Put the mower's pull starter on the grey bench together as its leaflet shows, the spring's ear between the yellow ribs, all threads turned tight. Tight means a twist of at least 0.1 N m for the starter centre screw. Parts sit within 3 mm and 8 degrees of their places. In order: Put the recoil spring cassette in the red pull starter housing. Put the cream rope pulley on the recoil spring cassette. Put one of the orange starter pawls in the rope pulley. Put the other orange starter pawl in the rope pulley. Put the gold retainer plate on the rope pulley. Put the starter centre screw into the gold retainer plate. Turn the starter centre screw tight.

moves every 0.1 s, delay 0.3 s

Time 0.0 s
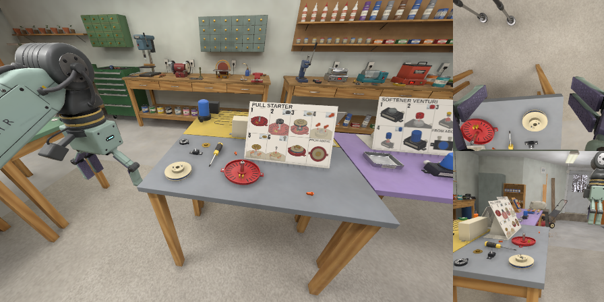C533 R429567323500600500404500528120e417548243

hold
B503502500
B510507500
B519514500
B529522500
B538528500
B547534500
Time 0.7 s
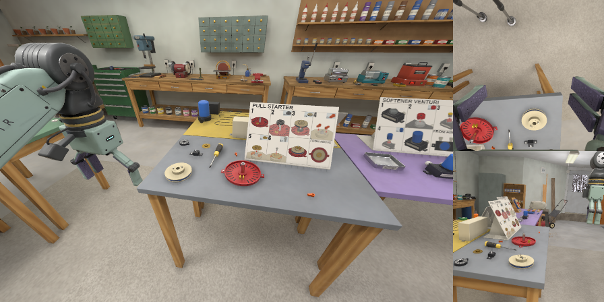C533 R429567323500600501404500528120e417548243

B552537500
B555540500
B556540500
B555540500
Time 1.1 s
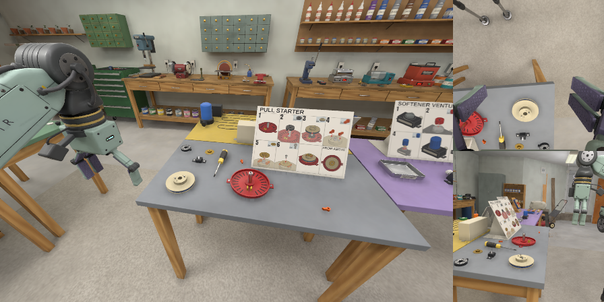C533 R429567323500600501404500528120e418548240

B553539500
B547535500
B542531500
B533524500
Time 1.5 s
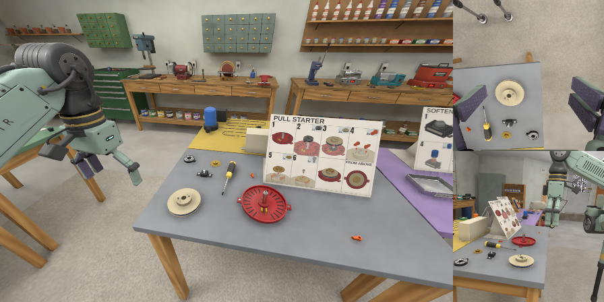C534 R429567323500600500404500528120e418547240

B524517500
B515511500
hold
hold
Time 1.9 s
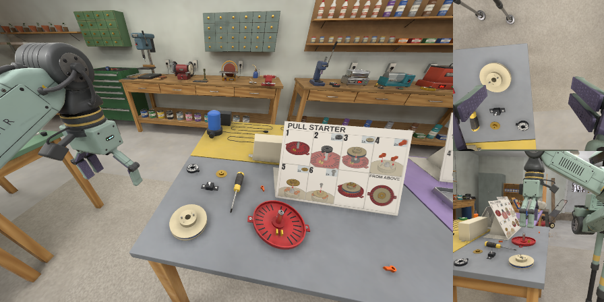C534 R429567323500600500404500528120e417547241

hold
hold
hold
hold
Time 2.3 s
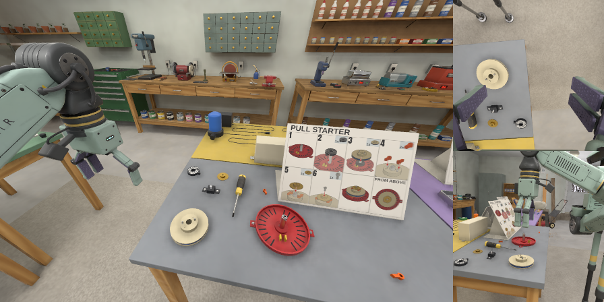C533 R429567323500600500404500528120e416548244

R502503506500498500460e503493501
R505507514500495500460e503492506
R511514526500491500460e503494518
R515519537500488500460e502498529
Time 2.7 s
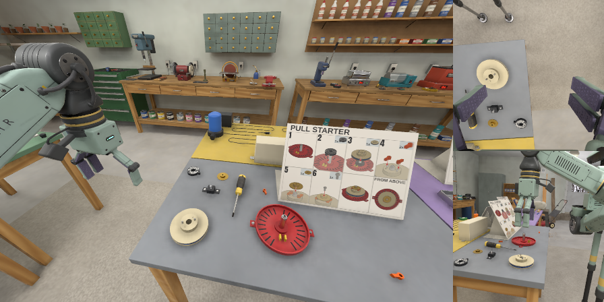C533 R429567323500600500404500527120e417548243

R518524546500485500500e504499537
R519525550500483500500e506500541
R520527551501482500500e508502545
R520527551501482500500e509505544
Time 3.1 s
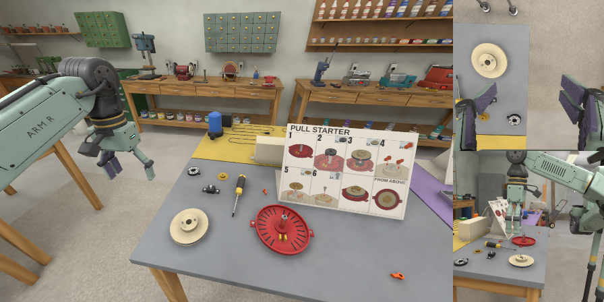C533 R434574335500600500401500514093e418545250

R521528552501482500500e512506546
R521528553501482500500e515508547
R521527553501482501500e518509547
R521527553501482501500e521511547
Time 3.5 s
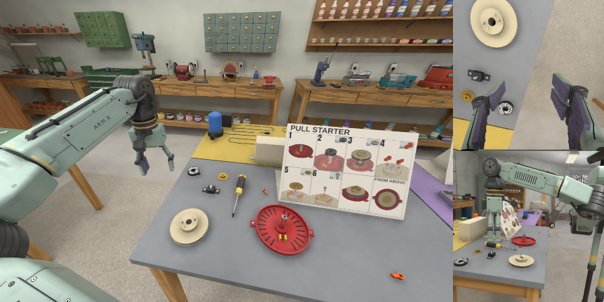C533 R442585356500600499401500488074e421546268

R520527551501483500500e523513545
R519528550501483500500e526515544
R517530545501485500500e525516538
R515530538502487501500
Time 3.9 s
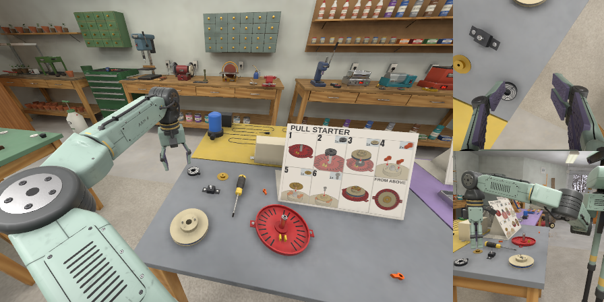C534 R451596377500600499407500464074e429549289

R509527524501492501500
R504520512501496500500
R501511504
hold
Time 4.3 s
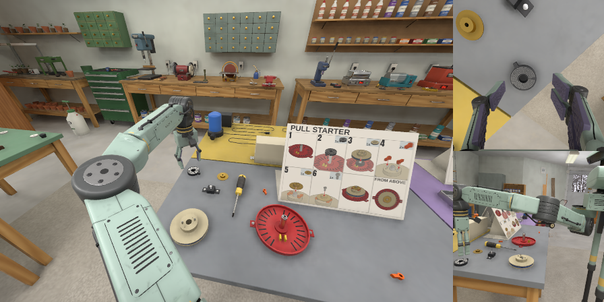C534 R458608394500600499416500446074e440556305

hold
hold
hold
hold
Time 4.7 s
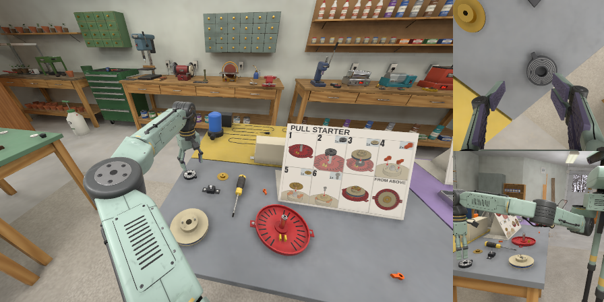C533 R459612396500600500417500444074e442559308

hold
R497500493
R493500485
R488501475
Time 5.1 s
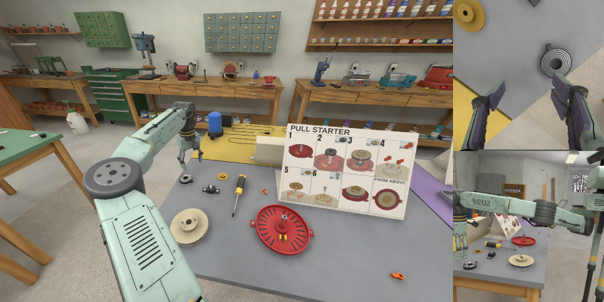C533 R459612396500600500417500444074e442559307

R487503470500500500500e477495471
R489512476
R494521486
R499522496
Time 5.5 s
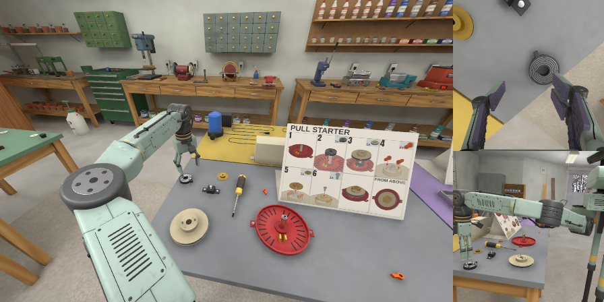C533 R455612389500600500417500444074e436558302

R500517499499500500476
R500508500
hold
hold
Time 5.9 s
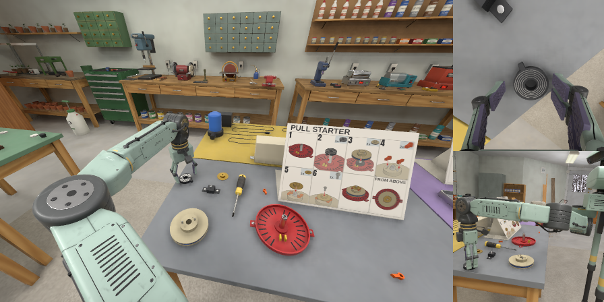C534 R453619383500600500417500444074e430560295

hold
hold
hold
hold
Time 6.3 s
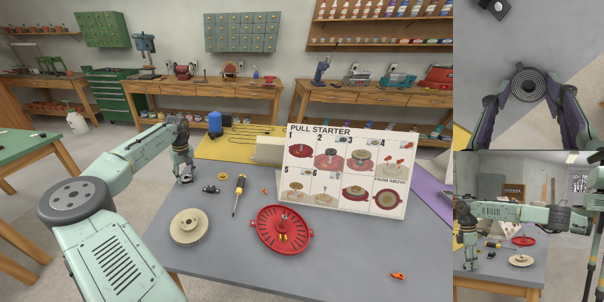C533 R453620383500600500417500444053e430561296

R500501500500500500495
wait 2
R500492500
R501483500
R507469496501503500500e503482498
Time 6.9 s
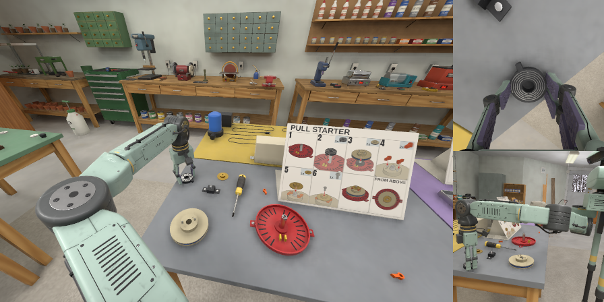C533 R453621383500600500417500444053e430561296

R515462490500506500500e503477494
R527462482500511500500e501478491
R538471476499515500500e500483490
R546480471500518500500e499487491
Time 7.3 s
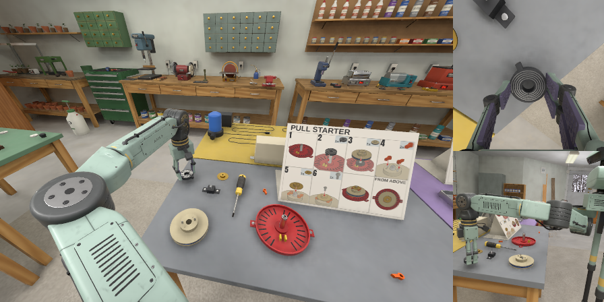C534 R455612382500600500416500446053e431558295

R549488468499519500500e499491492
R553492465499521499500e499493494
R554495465499522499500e501496499
R556496464499522499500e504496503
